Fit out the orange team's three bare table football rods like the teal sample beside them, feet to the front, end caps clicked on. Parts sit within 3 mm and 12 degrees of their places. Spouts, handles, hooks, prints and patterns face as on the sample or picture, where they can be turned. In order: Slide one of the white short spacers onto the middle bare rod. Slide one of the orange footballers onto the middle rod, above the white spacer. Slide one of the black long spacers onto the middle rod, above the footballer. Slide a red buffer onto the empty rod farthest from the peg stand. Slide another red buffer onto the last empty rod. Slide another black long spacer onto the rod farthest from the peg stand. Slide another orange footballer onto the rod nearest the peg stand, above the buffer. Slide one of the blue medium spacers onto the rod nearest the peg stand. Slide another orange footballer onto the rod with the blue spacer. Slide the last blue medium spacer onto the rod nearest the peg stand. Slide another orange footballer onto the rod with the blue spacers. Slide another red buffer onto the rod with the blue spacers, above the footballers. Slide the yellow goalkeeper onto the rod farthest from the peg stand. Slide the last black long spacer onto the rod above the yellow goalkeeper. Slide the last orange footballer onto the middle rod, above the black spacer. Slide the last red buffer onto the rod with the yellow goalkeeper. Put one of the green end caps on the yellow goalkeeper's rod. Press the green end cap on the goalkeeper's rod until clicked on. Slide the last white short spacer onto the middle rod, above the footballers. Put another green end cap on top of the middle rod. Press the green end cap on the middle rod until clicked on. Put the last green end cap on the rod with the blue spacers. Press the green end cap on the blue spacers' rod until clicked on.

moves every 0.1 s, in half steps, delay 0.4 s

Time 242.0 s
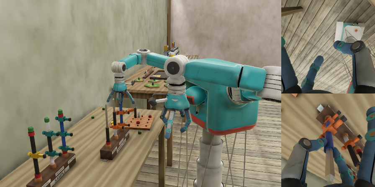C516 R466623627501600500472500404013t500488623i582500619m500515623r418500619e503564689 L529593459500600500408500539030t500522623i596500609m500478623r404500608e596549431

R502490501t500497500m500503500
R502468501t500496500m500504499
R500442500t500491500i504500498m500508500r496500498
R503416499500502500500t500491500i509500494r491500494
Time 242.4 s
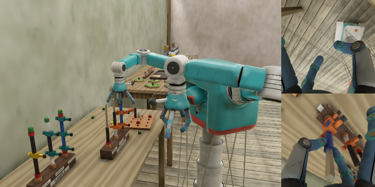C516 R466623627501600500472500404015t500487623i582500619m500515623r418500619e503564689 L529593459500600500408500539030t500522623i596500609m500478623r404500608e596549431

R503400502500506500500t500494500i510500493r489500493
R502406517500516500500i509500493r491500493
R500428537500526500500i507500495r494500495
R500456564500534500500r496500497
